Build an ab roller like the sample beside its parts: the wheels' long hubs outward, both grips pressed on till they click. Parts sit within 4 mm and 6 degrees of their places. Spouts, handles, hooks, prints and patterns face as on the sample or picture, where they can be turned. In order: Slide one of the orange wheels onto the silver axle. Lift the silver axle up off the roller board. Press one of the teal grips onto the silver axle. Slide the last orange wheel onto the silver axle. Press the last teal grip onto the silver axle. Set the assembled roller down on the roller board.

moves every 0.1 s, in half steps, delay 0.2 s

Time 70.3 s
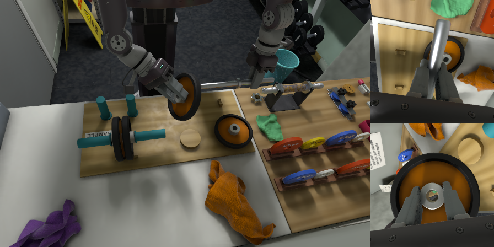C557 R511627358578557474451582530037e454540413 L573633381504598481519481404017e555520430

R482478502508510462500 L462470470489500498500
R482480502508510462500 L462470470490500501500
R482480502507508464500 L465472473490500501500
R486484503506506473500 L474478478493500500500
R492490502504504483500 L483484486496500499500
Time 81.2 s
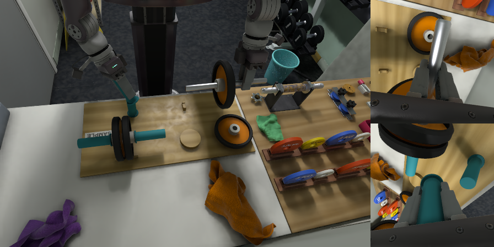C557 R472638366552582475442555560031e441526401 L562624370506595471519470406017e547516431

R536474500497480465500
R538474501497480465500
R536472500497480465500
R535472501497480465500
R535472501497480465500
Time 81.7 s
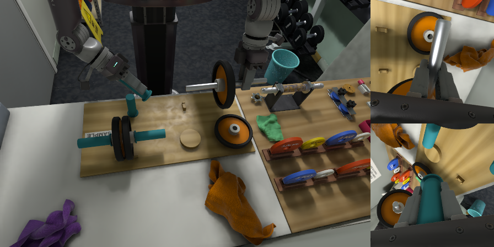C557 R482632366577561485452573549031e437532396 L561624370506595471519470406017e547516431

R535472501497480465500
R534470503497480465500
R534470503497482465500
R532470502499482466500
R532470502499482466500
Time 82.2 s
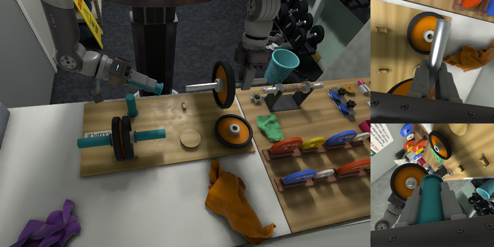C557 R492625366594534500468586540031e438543392 L561625370506595471519470406017e547516431

R531470504497482465500
R529472503496482466500
R522478503499486473500
R515484503499490480500
R508488503
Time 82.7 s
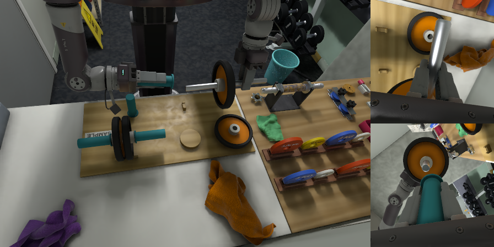C557 R500618366598506517489593534031e442555388 L562625370506595471519470406017e547516431

R502494504499498497500
hold
hold
R500500500
R508506491
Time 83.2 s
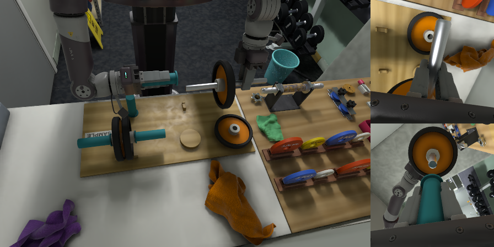C557 R502616366598500521493594534031e443557388 L562624370506595471519470406017e547516431

R518512483
R528516480
R535518480
R538512489
R544504502
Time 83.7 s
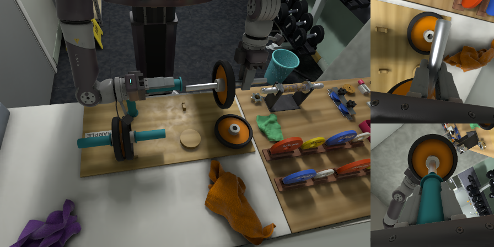C557 R507620361598500521493594534031e446563387 L562625370506595471519470406017e547516431

R562498515
R582498520
R591498522
R584498522
R559498515
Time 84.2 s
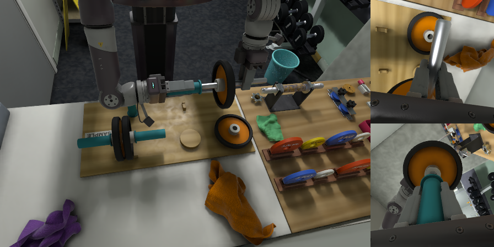C557 R525620364598499521494594534031e458564389 L562624370506595471519470406017e547516431

R534498510
R513498506
hold
hold
L490498501499500502540
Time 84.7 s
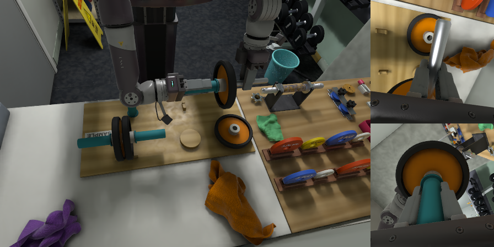C557 R533620366598499521494594534031e464564390 L562625370507595471519470406017e547516431

L492498502499500502540
L495498504499500502538
L498498503
hold
hold
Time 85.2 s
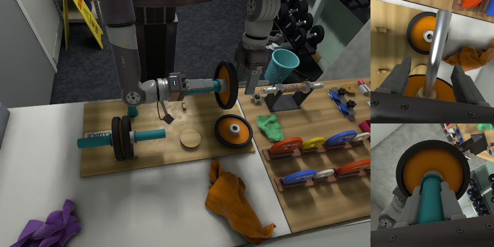C557 R534620366598501520492594534031e464564391 L562624370506595470519470407070e547516431

R493494500 L502492504501502498500
R482496498 L508484510502506497500
R463496495 L516476513502512489500
R441496492 L523470515504518483500
R427494488 L525480509506524480500
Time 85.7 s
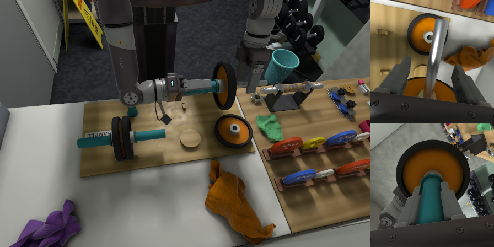C557 R532621365598500520493594534031e463564390 L563623371507595471516470406070e547515432

R419494485498500496500 L523502498505526477500
R419496481492502495500 L521524490506528476500
R420498476486506493500 L520534484506528476500
R419498473481508492500 L518540480505528477500
R420498472478510493500 L510546481504526476500
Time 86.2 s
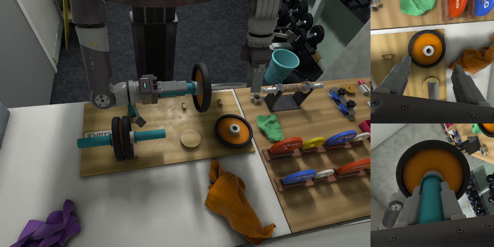C557 R510621360598500518495596528031e448564388 L570624370520594473486476404070e547517430

R422498473477510492500 L504556483505528474500
R422498473475510491500 L498568482505528474500
R427498473477510492500 L492578480504528476500
R434498476479510491500 L490582479504528476500
R452498483484508495500 L487582480504528476500
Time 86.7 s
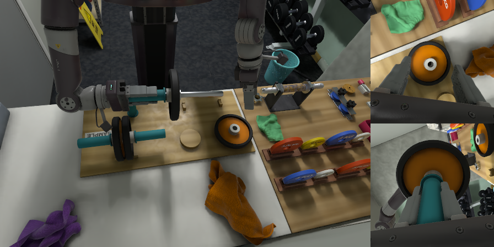C557 R490621352599498510501600508031e434568387 L571640364533590471459486410070e544533423

R472496491491504496500 L489580481505526477500
R489494498495502497500 L491566485503522481500
L495546489502516487500
L496526495500510493500
R502496504501500496500
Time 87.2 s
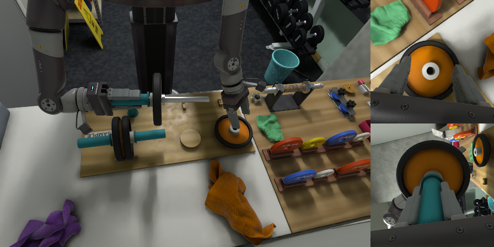C557 R482621349600497507503600500031e429570388 L568658359543584467440499420070e539553418

hold
hold
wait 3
R502494504 L502498504
hold
R501494506 L502498504
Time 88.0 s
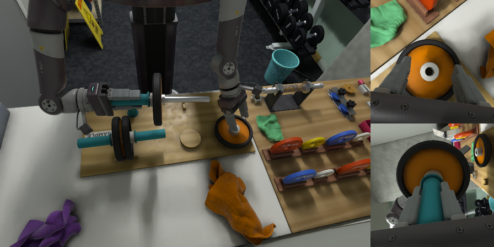C557 R483621349600496507504600501031e429570388 L568660359543584466438500421070e539554418

hold
hold
L501518503
L501538503
L501552503
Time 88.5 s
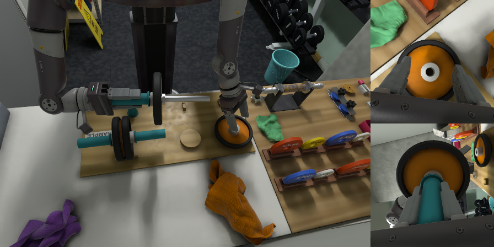C557 R483621349600496507504600501031e430570388 L568660359543584466438500421070e539555418

L502554501497500501500
L501542503
L501524503
L501508503
hold
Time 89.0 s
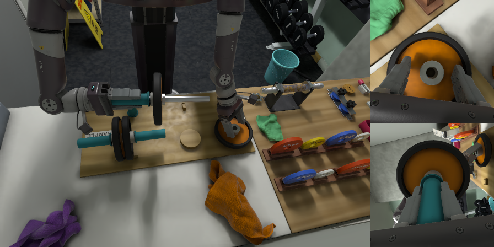C557 R483621349600496507504600501031e430570388 L568672358543584466438499421070e539566417

hold
L501498503500500500460
L501498503500500500460
L501498503500500500460
L501498503500500500460
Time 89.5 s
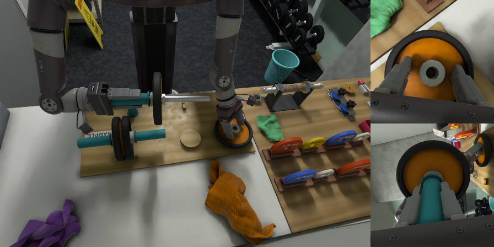C557 R483621349600496507504600501031e430570388 L568673358543584466438499421040e539567417

hold
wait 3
L499484504
L499468504499500502500
L497450501496502509500
L497444501495504518500
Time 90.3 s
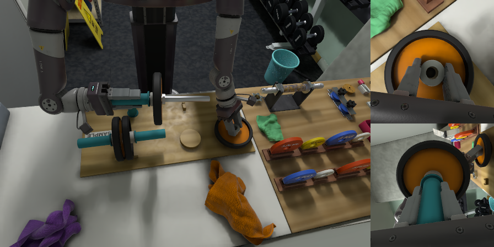C557 R483621349600496507504600501031e430570388 L568671358543584466438499421038e539564418

L496446499493506529500
L493454500491508535500
L491458499489508538500
L492458497489508538500
L491458499489508538500
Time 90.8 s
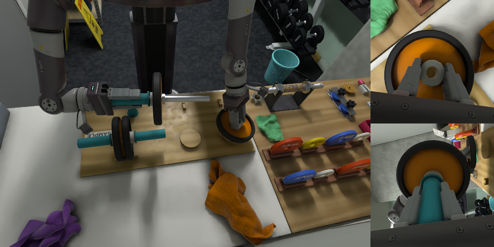C557 R483621349600496507504600501031e429570388 L567659358522588459437481425038e547550421

L491456499489508538500
L489456498488510540500
L487456498490510541500
L482458498491508539500
L475458498491508539500
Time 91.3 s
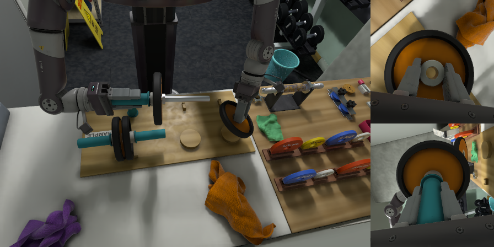C557 R483621349600496507504600501031e429570388 L564649357488586450442453433038e559540422

L466460494489508538500
L461460494488508540500
L461458494488510540500
L461458494488510540500
L461458494489508538500
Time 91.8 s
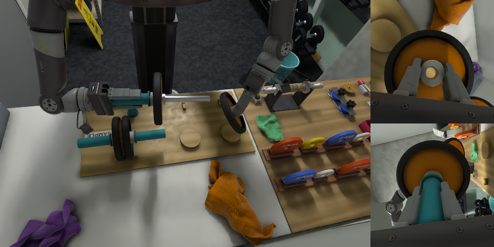C557 R483621349600496507504600501031e430570388 L557638355457572445458431441038e565540423

L461458494489508538500
L463456495488508540500
L463456495488508540500
L466456494488508537500
L469460496490508534500
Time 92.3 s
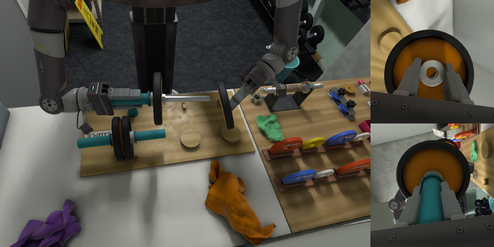C557 R483621349600496507504600501031e430570388 L547628353432548444481415451038e568545422

L477470499492506526500
L484480499495504518500
L492488502
hold
hold
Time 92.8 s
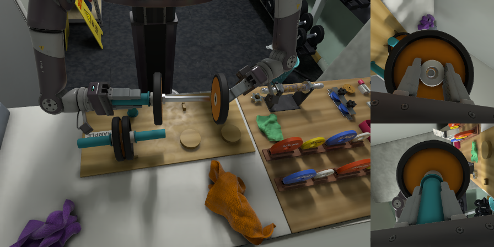C557 R483621349600496507504600501031e430570388 L541621351420527446499410457038e568550420

hold
hold
L499498502499500502500
L494498501
L487500501
L477500502
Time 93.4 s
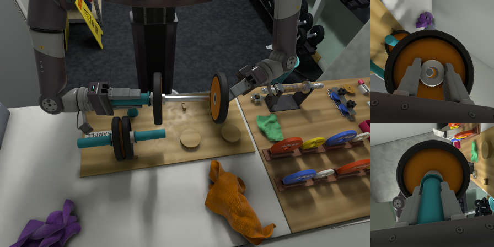C557 R483621349600496507504600501031e430570388 L540621351420526446500410457038e568550420

L468500501
L450500500
L427498498
L410500498
L403500498
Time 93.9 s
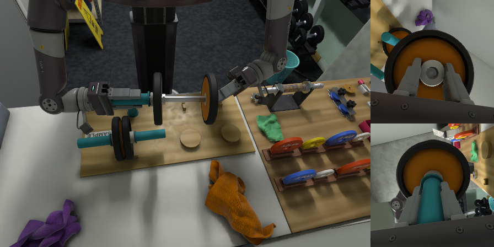C557 R483621349600496507504600501031e429570388 L529621351420526446500410457038e561549418

L404500497
L413500498
L431500500
L456500502
L479498503
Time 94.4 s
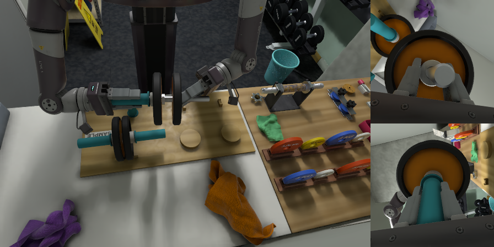C557 R483621349600496507504600501031e430570388 L508622349420526446500410457038e549547415

hold
hold
hold
L498498503500500500527
hold
hold
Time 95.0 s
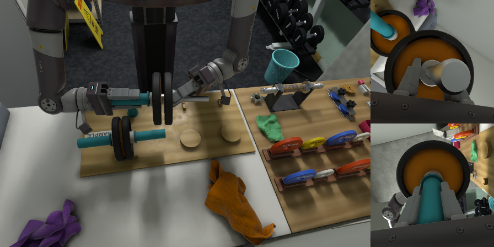C557 R482621349600496507504600501031e429570388 L504622349420526445500410457038e545547415

L501498503
L507496507
L518492517
R503494502 L533486529501502498500
L547480545501502496500
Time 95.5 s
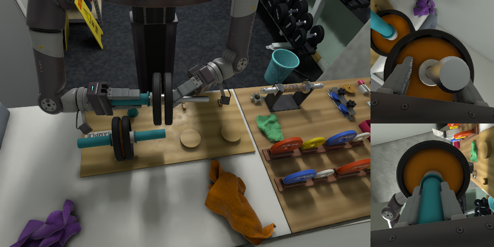C557 R483621349600496507504600501031e430570388 L504622350420526445500410457065e546546415

L546480554500504488500
L532486557500508478500
L513494556501512472500
L503496554503514466500
L498498554503514463500
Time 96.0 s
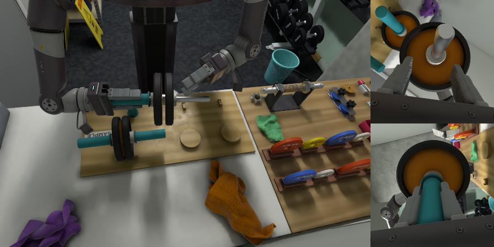C557 R483621349600496507504600501031e430570388 L513619361422535448489410457065e551535422

L496498553503514463500
L498498554503514463500
L499498552503514463500
L499500552503514463500
L498500551503514463500
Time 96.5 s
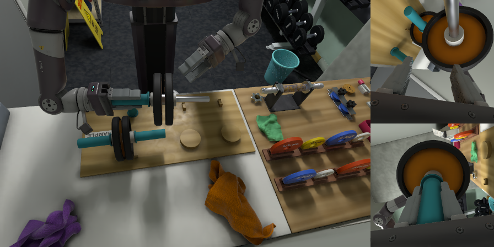C557 R483621349600496507504600501031e430570388 L513618374432559457457420459065e546521430

L489506543501514462500
L473516530499512461500
L454530515498512463500
L438542500495512463500
L427550491493512464500
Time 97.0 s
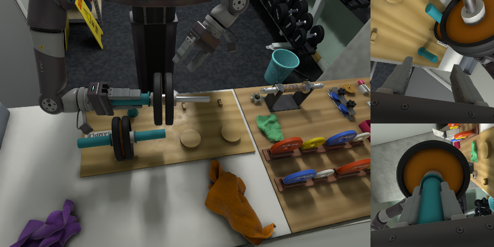C557 R483621349600496507504600501031e430570388 L509621384450579464429439465065e534514437

L424552488493512464500
L424550488493512464500
L426550489493512464500
L424548488493512464500
L425548487493512464500
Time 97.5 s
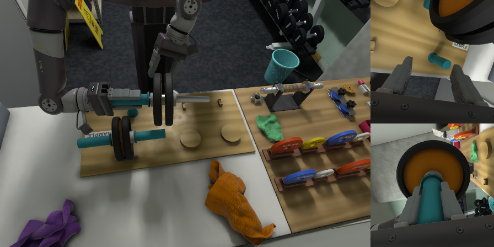C557 R483621349600496507504600501031e430570388 L490634380474589464410464476065e514524435

L426546485491512466500
L428544486492512468500
L438538488493510471500
L457526493494506480500
L476514496497504491500
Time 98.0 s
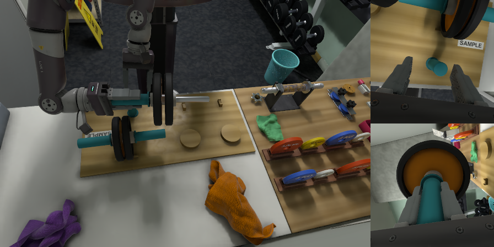C557 R483621349600496507504600501031e430570388 L472646377497592460401491487065e496536433

hold
hold
R502494504501500496500
hold
hold
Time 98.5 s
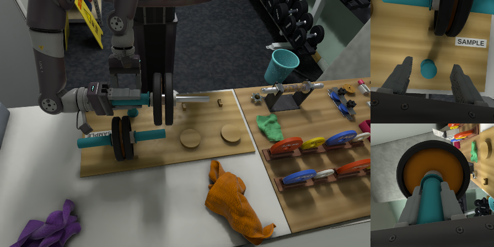C557 R483621349600496507504600501031e430570388 L466650376504591458400500490065e489542432

hold
hold
hold
L503518502
L503542502498500499500
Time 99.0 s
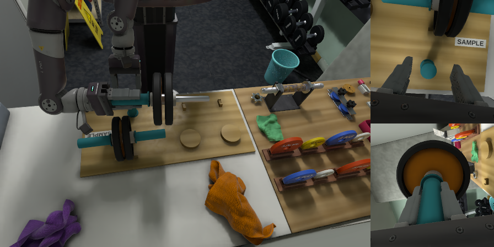C557 R483621349600495507505600501031e430570388 L466650376504591458400500490065e489542432

L503570502e487562484
L503588502
L503588502499498502500
L503574502
L503550502
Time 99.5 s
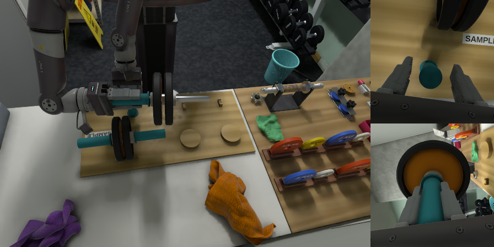C557 R483621349600495507505600501031e430570388 L466668375505591458401500490065e487557429

L502528504
hold
hold
L502498501
L503498502500500500460
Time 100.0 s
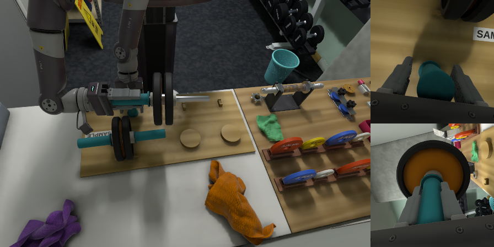C557 R483621349600495507505600501031e430570388 L466676375505590458401500489065e487564429

L502498504500500500460
L501498503500500500460
L501498503499500502466
hold
hold
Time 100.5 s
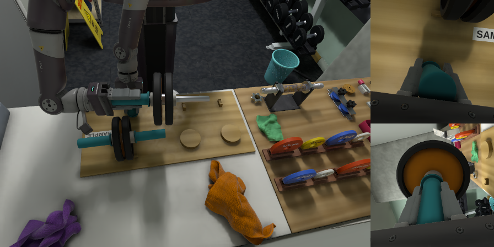C557 R483621349600495507505600501031e430570388 L466676375504590458401500489033e487564429

L504484505
L507466507502500501500
L518442517504498508500
L531428530506496516500
L548422543511494524500
